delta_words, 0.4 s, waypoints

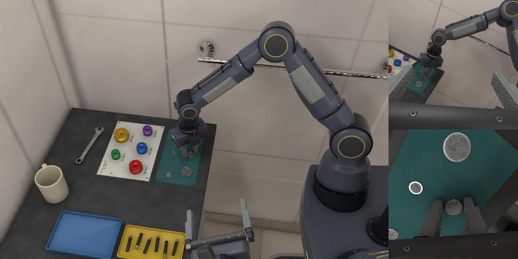R -25 1062 850, 0 100 0, 87 0 49, 29. L 42 773 452, -4 7 100, 95 -30 6, 110. Camera 1076, -1 75 67, 100 1 0

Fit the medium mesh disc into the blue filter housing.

R down 2 tipaway 0 close 5 L right 0
